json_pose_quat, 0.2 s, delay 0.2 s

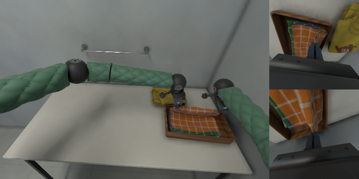R 999 -519 133, 24 -27 -93, 92 37 13, 3. L 904 -280 134, 20 -15 -97, 92 37 13, 3. Base. Camera 264 -315 745, 68 36 -64, 48 -88 2
{"right": {"position": [0.999, -0.519, 0.133], "rotation": [0.180, 0.560, 0.808, -0.042], "gripper": 0.003}, "left": {"position": [0.904, -0.280, 0.134], "rotation": [0.124, 0.561, 0.818, -0.004], "gripper": 0.003}, "base": [0.000, 0.000, 0.000]}

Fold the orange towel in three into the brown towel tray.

{"right": {"position": [0.969, -0.531, 0.102], "rotation": [0.184, 0.562, 0.806, -0.030], "gripper": 0.005}, "left": {"position": [0.874, -0.292, 0.103], "rotation": [0.131, 0.562, 0.817, 0.006], "gripper": 0.006}}
